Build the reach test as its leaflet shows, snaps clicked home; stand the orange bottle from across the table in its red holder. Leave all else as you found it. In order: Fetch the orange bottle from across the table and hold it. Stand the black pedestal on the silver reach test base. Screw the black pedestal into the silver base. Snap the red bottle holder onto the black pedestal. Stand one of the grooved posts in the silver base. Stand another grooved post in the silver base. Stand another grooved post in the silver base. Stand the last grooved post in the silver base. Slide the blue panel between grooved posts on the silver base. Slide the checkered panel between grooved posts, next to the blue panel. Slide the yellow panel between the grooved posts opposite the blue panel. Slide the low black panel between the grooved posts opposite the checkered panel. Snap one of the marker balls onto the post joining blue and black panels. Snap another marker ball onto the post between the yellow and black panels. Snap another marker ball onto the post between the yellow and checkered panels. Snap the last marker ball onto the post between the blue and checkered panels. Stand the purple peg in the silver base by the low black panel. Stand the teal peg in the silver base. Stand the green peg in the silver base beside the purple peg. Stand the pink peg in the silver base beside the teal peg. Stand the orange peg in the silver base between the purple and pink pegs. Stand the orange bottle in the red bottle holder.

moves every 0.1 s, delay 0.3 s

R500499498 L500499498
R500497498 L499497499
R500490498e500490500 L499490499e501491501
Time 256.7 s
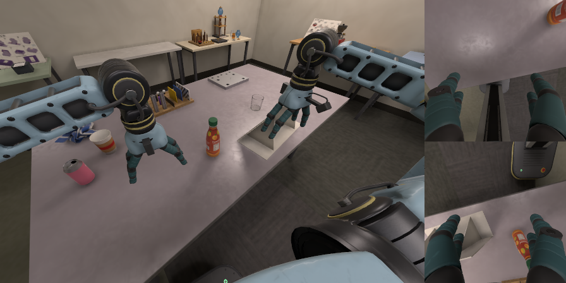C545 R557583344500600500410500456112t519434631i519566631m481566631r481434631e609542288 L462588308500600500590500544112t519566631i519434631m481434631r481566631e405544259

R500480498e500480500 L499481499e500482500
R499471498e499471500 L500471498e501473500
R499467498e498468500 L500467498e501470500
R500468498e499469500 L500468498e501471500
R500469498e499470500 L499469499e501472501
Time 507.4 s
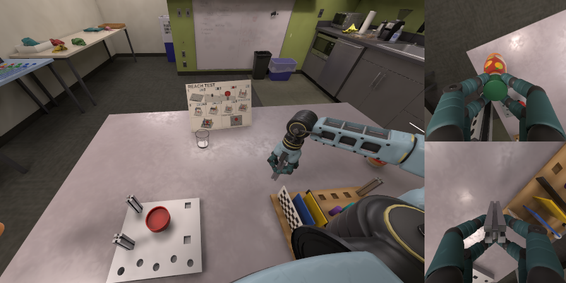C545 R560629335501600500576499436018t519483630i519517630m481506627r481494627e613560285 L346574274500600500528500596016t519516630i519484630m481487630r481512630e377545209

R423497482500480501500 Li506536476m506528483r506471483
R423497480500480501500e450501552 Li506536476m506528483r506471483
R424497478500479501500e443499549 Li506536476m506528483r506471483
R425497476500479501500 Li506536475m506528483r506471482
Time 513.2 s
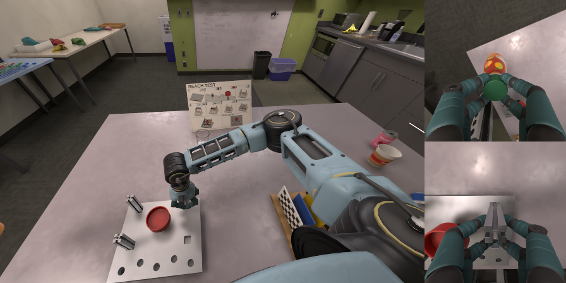C545 R475647309501600500599499510017t519483630i519517630m481506627r481494627e547571324 L346574274500600500528500596016t519516630i519484630m481487630r481512630e378545209

Rt500498500i500502500m500501500r500498500 Li506536476m506528483r506471483
R502499500t500496500i500503500m500503500r500496500 Li506536476m506528483r506471483
R502496499t500493500i500506500m500509501r500491501 Li506536476m506528483r506471483
R502488499t500492500i500509500m500514502r500486502 Li506536476m506528483r506471483
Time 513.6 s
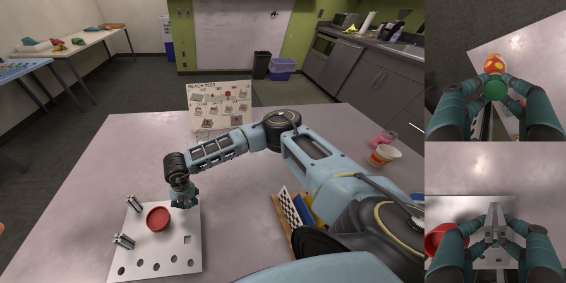C545 R475647309501600500599499510019t519482630i519518631m481507627r481493627e547571324 L346574274500600500528500596016t519516630i519484630m481487630r481512630e378545209

R502478499500500501500t500496501i500505501m500514503r500487503 Li506536475m506528483r506471482
R502465500i500503500m500510502r500490502 Li506536475m506528483r506471482
R507455502m500507501 Li506536476m506528483r506471483
R518449507m500504501r500496501 Li506536476m506528483r506471483
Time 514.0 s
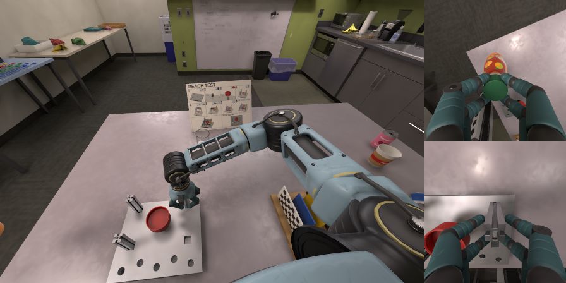C545 R475646308501600500599499510034t519475630i519525631m481517629r481483629e547571324 L346574274500600500528500596016t519516630i519484630m481487630r481512630e378545209

R533449512 Li506536476m507528483r506471483
R548457519 Li506536476m507528483r506471483
R560466522 Li506536476m507528483r506471483
R568477524 Li506536476m507528483r506471483
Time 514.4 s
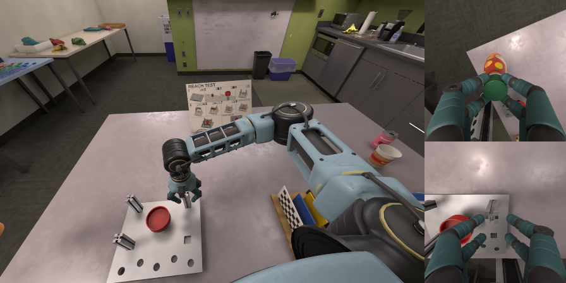C545 R479631310499600500599501510036t519474631i519526631m481525631r481475631e554564325 L347574274500600500528500596016t519516630i519484630m481487630r481512630e378545209

R572484524 Li506536476m507528483r507471483
R573490524 Li506536475m507528483r507471482
R574494522 Li506536475m507528483r507471482
R575497521 Li506536476m507528483r507471483
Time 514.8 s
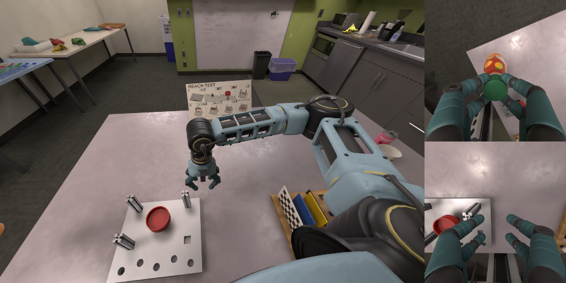C545 R497622318499600500599501510036t519474631i519526631m481526631r481475631e574559321 L346574274500600500528500596016t519516630i519484630m481487630r481512630e378545209

R576498519 Li506536476m507528483r507471483
R577499518 Li506536476m507528483r507471483
R577499516 Li506536476m507528483r507471483
R578499515 Li506536476m507528483r507471483
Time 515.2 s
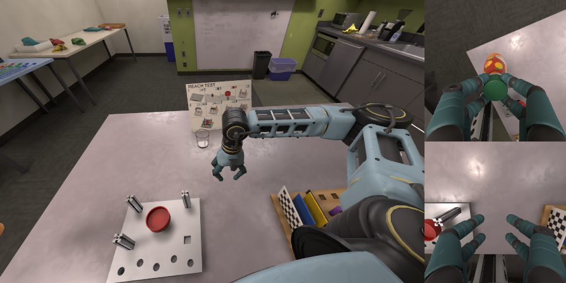C545 R516620324499600500599501510036t519474631i519526631m481526631r481475631e590559313 L346574274500600500528500596016t519516630i519484630m481487630r481512630e378545209

R578499513 Li506536476m507528483r507471483
R578499511 Li506536476m507528483r507471483
R578499510e526503447 Li506536475m507528483r507471482e500499503
R579499508e521504449 Li506536475m507528483r507471482
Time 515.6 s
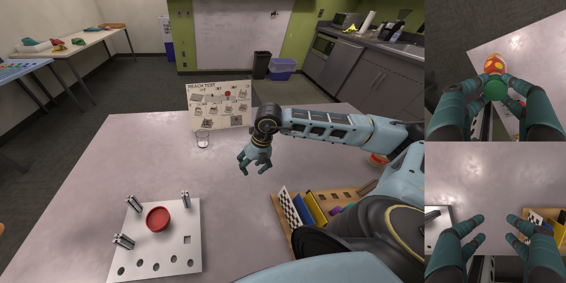C545 R538620329499600500599501510036t519474631i519526631m481526631r481475631e606559297 L346574274500600500528500596016t519516630i519484630m481487630r481512630e377545209

R579499507e516505452 Li506536476m507528483r507471483
R579499504e512505455 Li506536476m507528483r507471483
R579499503 Li506536476m507528483r507471483
R579499501 Li506536476m507528483r507471483
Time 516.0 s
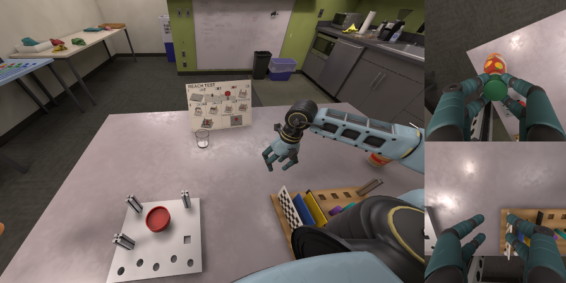C545 R562619333499600500599501510036t519474631i519526631m481526631r481475631e615559280 L346574274500600500528500596016t519516630i519484630m481487630r481512630e377545209

R579499500 Li506536476m507528483r507471483
R579499498e503501471 Li506536476m507528483r507471483
R579499496e502501476 Li506536475m507528483r507471482
R579499494e501501480 Li506536475m507528483r507471482
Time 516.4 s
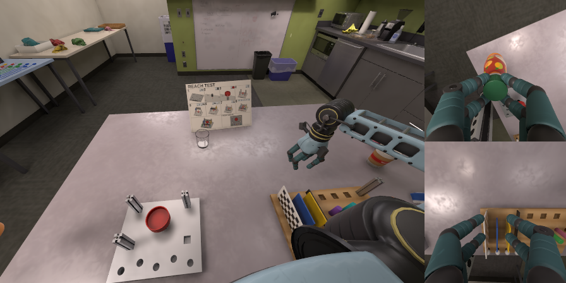C545 R585619335499600500599501510036t519474631i519526631m481526631r481475631e619561267 L346574274500600500528500596016t519516630i519484630m481487630r481512630e377545209

R579499492e500502485 Li506536476m507528483r507471483
R579499491 Li506536476m507528483r507471483
R578499490 Li506536476m507528483r507471483
R578500488 Li506536476m507528483r507471483
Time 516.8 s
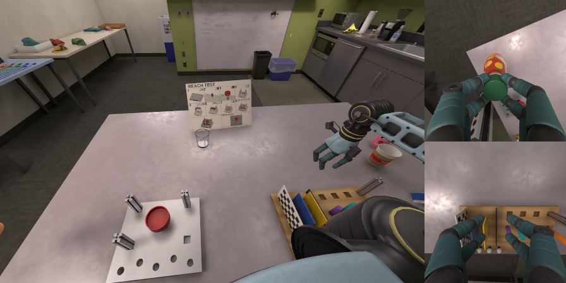C545 R608618334499600500599501510036t519474631i519526631m481526631r481474631e619560259 L346573274500600500528500596016t519516630i519484630m481487630r481512630e377545209

R578501486e500500502 Li506536476m507528483r507471483
R578502485e500501507 Li506536476m507528483r507471483
R577505483e500503512 Li506536476m507528483r507471483
R574509482 Li506536475m507528483r507471482
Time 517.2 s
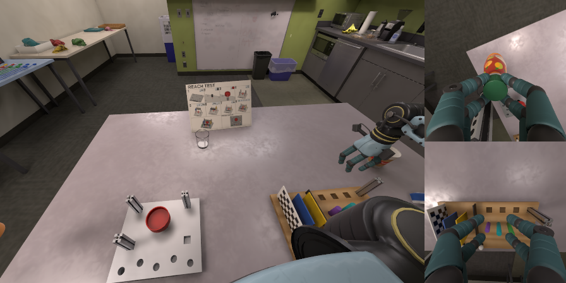C545 R632619332498600500599502510036t519474631i519526631m481526631r481474631e619561256 L346574274500600500528500596016t519516630i519484630m481487630r481512630e377545209

R568514482 Li506536475m507528483r507471482
R556521484 Li506536476m507528483r507471483
R542525488 Li506536476m507528483r507471483
R526525492 Li506536476m507528483r507471483
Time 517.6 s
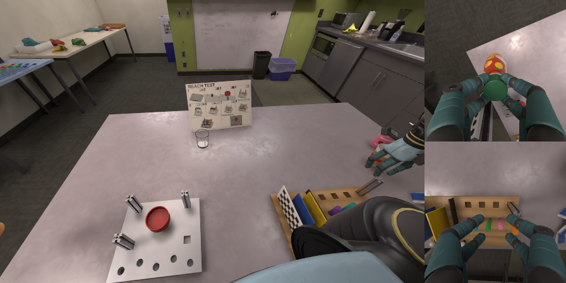C545 R654620327498600500599502510036t519474631i519526631m481526631r481474631e619561259 L346574274500600500528500596016t519516630i519484630m481487630r481512630e377545209

R514520495 Li506536476m507528483r507471483
R507514497 Li506536476m507528483r507471483
R502508498 Li506536476m507528483r507471483
R501505499 Li506536476m507528483r507471483
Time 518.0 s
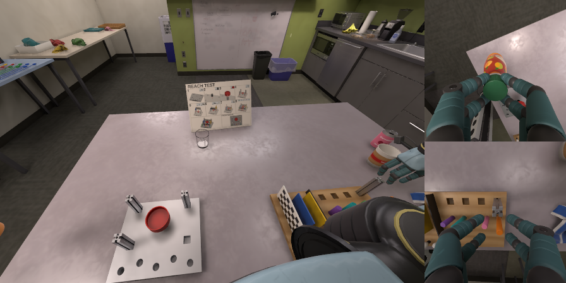C545 R666627324498600500599502510036t519474631i519526631m481526631r481474631e619562266 L346573274500600500528500596016t519516630i519484630m481487630r481512630e377545209

R501502499 Li506536475m507528483r507471482
Li506536475m507528483r507471482
Li506536476m507528483r507471483
Li506536476m507528483r507471483
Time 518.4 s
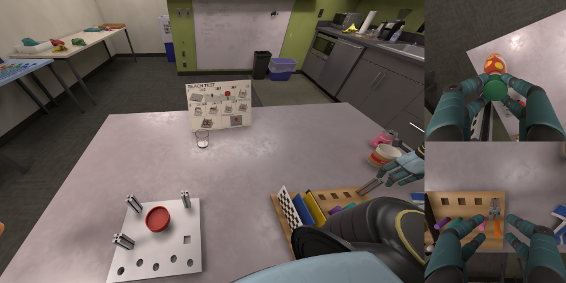C545 R667630324500600500599500510036t519474631i519526631m481526631r481474631e618563267 L346574274500600500528500596016t519516630i519484630m481487630r481512630e377545209

Li506536476m507528483r507471483
Li506536476m507528483r507471483
Li506536476m507528483r507471483
R499500498 Li506536476m507528483r507471483
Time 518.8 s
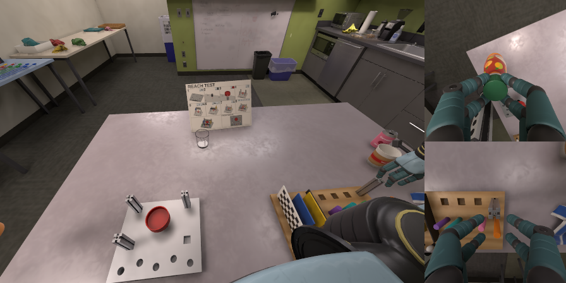C545 R668630324500600500599500510036t519474631i519526631m481526631r481474631e618563267 L346574274500600500528500596016t519516630i519484630m481487630r481512630e377545209

Li506536475m507528483r507471482
Li506536475m507528483r507471482
Li506536476m507528483r507471483
Li506536476m507528483r507471483
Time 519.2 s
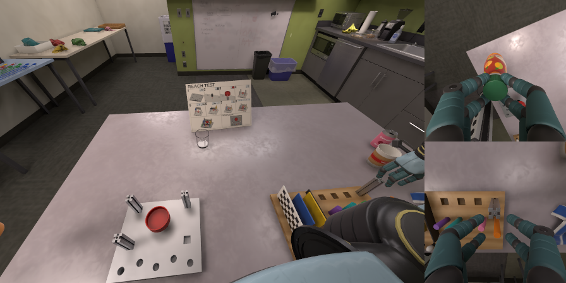C545 R667630324500600500599500510036t519474631i519526631m481526631r481474631e618563267 L346574274500600500528500596016t519516630i519484630m481487630r481512630e377545209

Li506536476m507528483r507471483
Li506536476m507528483r507471483
Li506536476m507528483r507471483
R500505499500501500500 Li506536476m507528483r507471483
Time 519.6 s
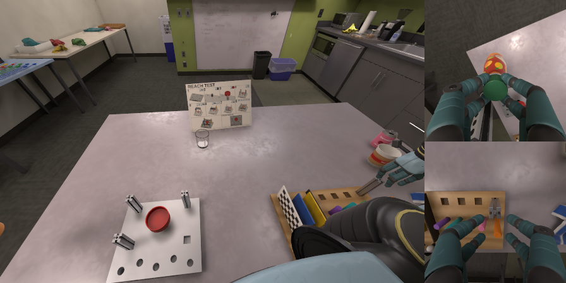C545 R667630324500600500599500510036t519474631i519526631m481526631r481474631e618563266 L346574274500600500528500596016t519516630i519484630m481487630r481512630e377545209

R500513499 Li506536475m507528483r507471482
R500523499500502500500 Li506536475m507528483r507471482
R500532499 Li506536476m507528483r507471483
R500535499e497513509 Li506536476m507528483r507471483
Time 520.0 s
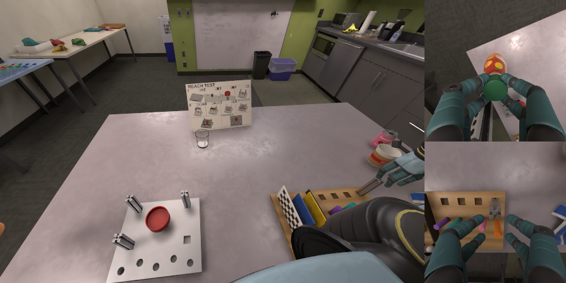C545 R667632324500600500600500510036t519474631i519526631m481526631r481474631e618563267 L346574274500600500528500596016t519516630i519484630m481487630r481512630e377545209

R500534499 Li506536476m507528483r507471483
R501527499 Li506536476m507528483r507471483
R501519499 Li506536476m507528483r507471483
R501511499 Li506536476m507528483r507471483
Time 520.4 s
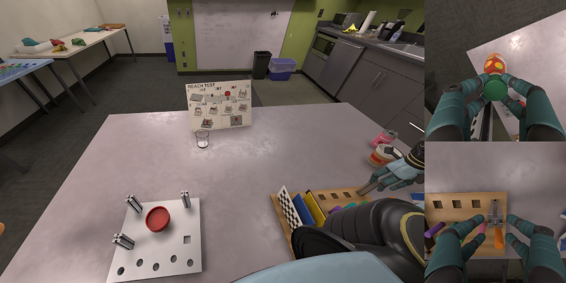C545 R667641324500600500600500508036t519474631i519526631m481526631r481474631e618565269 L346573274500600500528500596016t519516630i519484630m481487630r481512630e377545209

Li506536475m507528483r507471482
R500502499 Li506536475m507528483r507471482
Li506536476m507528483r507471483
Li506536476m507528483r507471483
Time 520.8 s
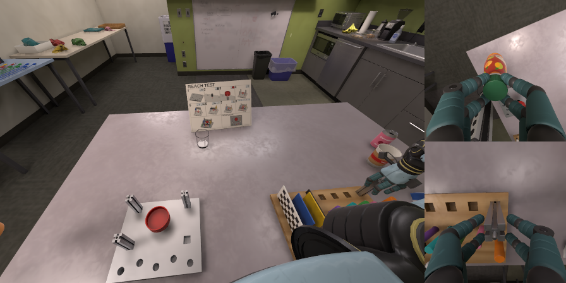C545 R667647324500600500600500508036t519474631i519526631m481526631r481474631e617568271 L346573274500600500528500596016t519516630i519484630m481487630r481512630e377545209

Li506536476m507528483r507471483
Rt500503500i500498500m500498500r500502500 Li506536476m507528483r507471483
Rt500505500i500489500m500489500r500510500 Li506536476m507528483r507471483
Rt500505500r500510500 Li506536476m507528483r507471483
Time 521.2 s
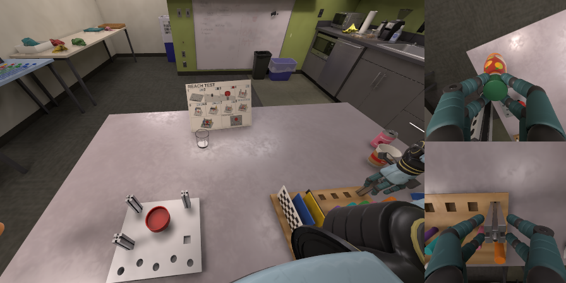C545 R667647324500600500600500508036t519474631i519526631m481526631r481474631e617568271 L346573274500600500528500596016t519516630i519484630m481487630r481512630e377545209

Rt500506500i500496500m500495500r500505500 Li506536476m507528483r507471483
Rt500506500i500496500m500497500r500504500 Li506536475m507528483r507471482
Rt500502499m500498499r500502499 Li506536475m507528483r507471482
Rt500503498i500490497m500492497r500508497 Li506536476m507528483r507471483
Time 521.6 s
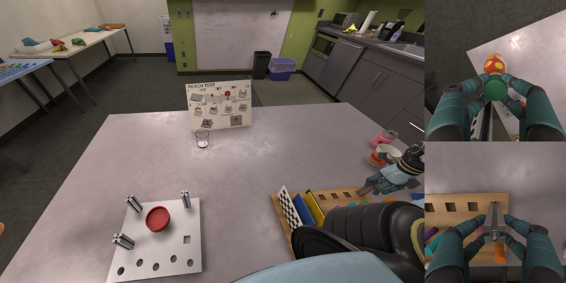C545 R667647324500600500600500508022t519479631i519518631m481517631r481482631e617568271 L346573274500600500528500596016t519516630i519484630m481487630r481512630e377545209

Rt500507497i500485494m500487495r500512495 Li506536476m507528483r507471483
Rt500509497i500485494m500488495r500512495 Li506536476m507528483r507471483
R500493499t500510497m500491497r500509497 Li506536476m507528483r507471483
R500484499i500485495 Li506536476m507528483r507471483
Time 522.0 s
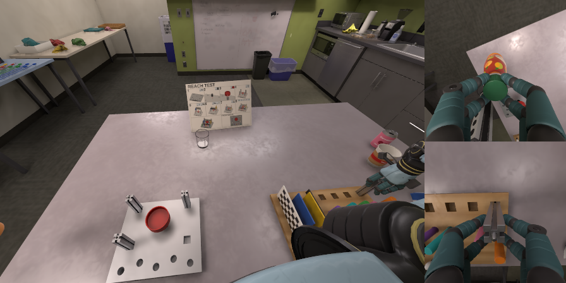C545 R667647324500600500600500508019t519481631i519517631m481512629r481488629e617568271 L346573274500600500528500596016t519516630i519484630m481487630r481512630e377545209

R494473502i500485494 Li506536476m507528483r507471483
R486465506 Li506536475m507528483r507471482
R471464514t500511496i500483493m500493497r500507497 Li506536475m507528483r507471482
R456468522t500512496i500481492m500491496r500509496 Li506536476m507528483r507471483
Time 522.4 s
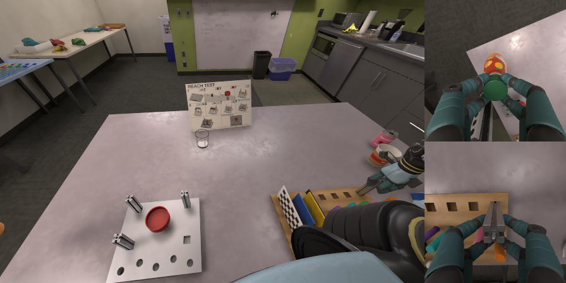C545 R667644324500600500600500509018t519482631i519516631m481506628r481494628e617567269 L346573274500600500528500596016t519516630i519484630m481487630r481512630e377545209

R443476527m500491495r500509495e502494489 Li506536476m507528483r507471483
R435483530e501497496 Li506536476m507528483r507471483
R431489529i500480491e500499500 Li506536476m507528483r507471483
R429492528e499499504 Li506536476m507528483r507471483
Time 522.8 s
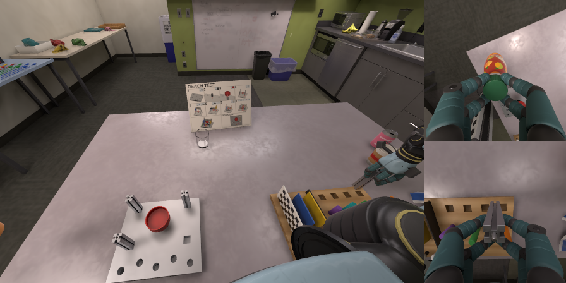C545 R656634330500600500600500509018t519482631i519516631m481506628r481494628e619563265 L346573274500600500528500596016t519516630i519484630m481487630r481512630e377545209

R428495525 Li506536476m507528483r507471483
R426496523 Li506536476m507528483r507471483
R425497521 Li506536475m507528483r507471482
R425497518 Li506536475m507528483r507471482
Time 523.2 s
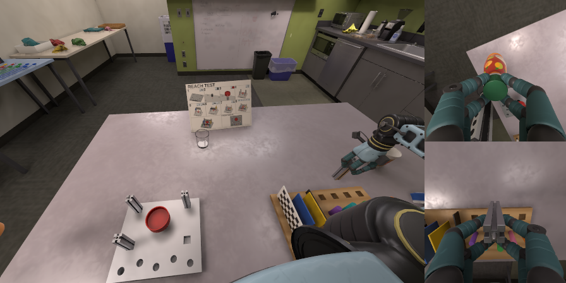C545 R637632338501600500600499508018t519482631i519516631m481506627r481494627e619563264 L346574274500600500528500596016t519516630i519484630m481487630r481512630e377545209

R424497515e496500521 Li506536476m507528483r507471483
R424498512 Li506536476m507528483r507471483
R423498508 Li506536476m507528483r507471483
R423497505 Li506536476m507528483r507471483
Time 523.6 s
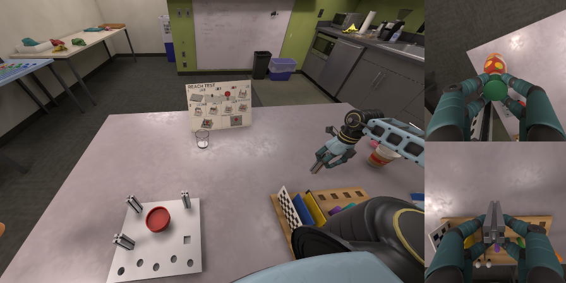C545 R615631344501600500600499508018t519482631i519516631m481506627r481494627e618562268 L346574274500600500528500596016t519516630i519484630m481487630r481512630e377545209

R422497501 Li506536476m507528483r507471483
R423497497 Li506536476m507528483r507471483
R423498492500499501500 Li506536476m507528483r507471483
R424498489 Li506536475m507528483r507471482
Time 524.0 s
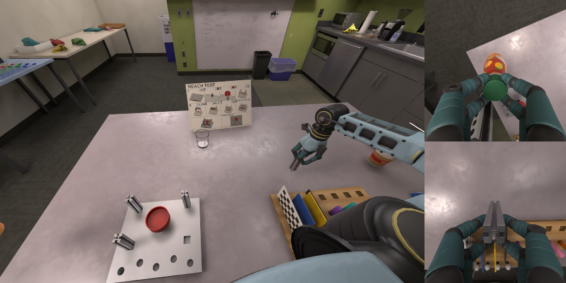C545 R591630347501600500600499508018t519482631i519516631m481506627r481494627e617561275 L346574274500600500528500596016t519516630i519484630m481487630r481512630e377545209

R425497485 Li506536475m507528483r507471482
R426497481 Li506536476m507528483r507471483
R427497476 Li506536476m507528483r507471483
R428497472 Li506536476m507528483r507471483
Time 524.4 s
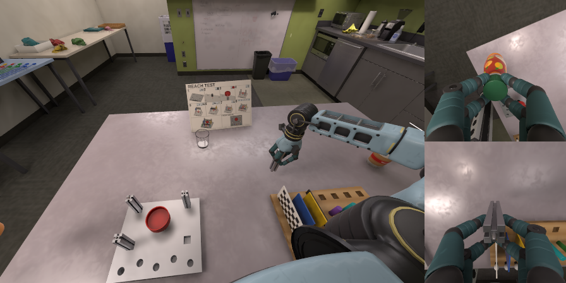C545 R568630345501600500600499509018t519482631i519516631m481506627r481494627e614560284 L346574274500600500528500596016t519516630i519484630m481487630r481512630e377545209

R430497469e474497536 Li506536476m507528483r507471483e500499503
R432498465e471497537 Li506536476m507528483r507471483
R434497462e466496538 Li506536476m507528483r507471483
R436497459e463496538 Li506536475m507528483r507471482
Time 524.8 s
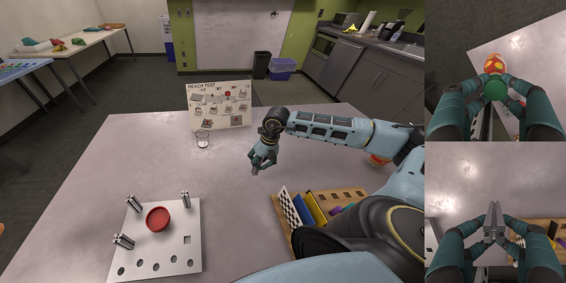C545 R542629337501600500600499509018t519482631i519516631m481506627r481494627e606560297 L346574274500600500528500596016t519516630i519484630m481487630r481512630e377545209

R438497456e457496537 Li506536475m507528483r507471482
R440497453e454495536 Li506536476m507528483r507471483
R442498450 Li506536476m507528483r507471483
R444498448 Li506536476m507528483r507471483
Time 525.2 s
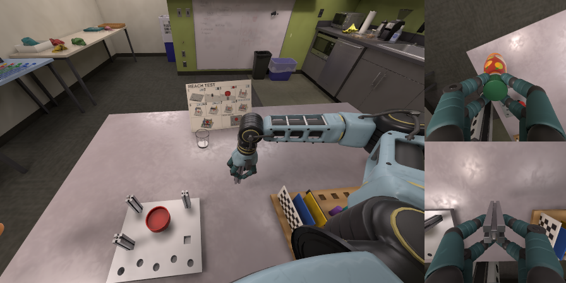C545 R522628326501600500600499509018t519482631i519516631m481506627r481494627e595559309 L346574274500600500528500596016t519516630i519484630m481487630r481512630e378545209

R445498446 Li506536476m507528483r507471483
R447498444 Li506536476m507528483r507471483
R449500442 Li506536476m507528483r507471483
R451501441 Li506536475m507528483r507471482
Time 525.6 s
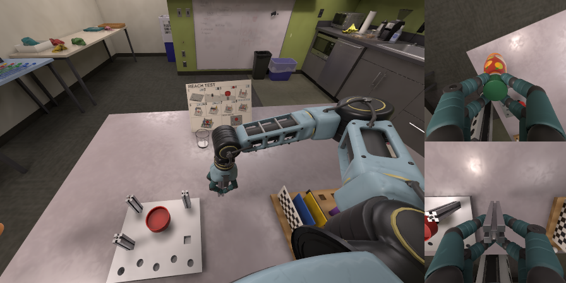C545 R504628310501600500600499509018t519482631i519516631m481506627r481494627e579558319 L346574274500600500528500596016t519516630i519484630m481487630r481512630e378545209

R454505440e425507508 Li506536475m507528483r507471482
R457509441e425510501 Li506536476m507528483r507471483
R464516448e435511497 Li506536476m507528483r507471483
R472523459e447516493 Li506536476m507528483r507471483
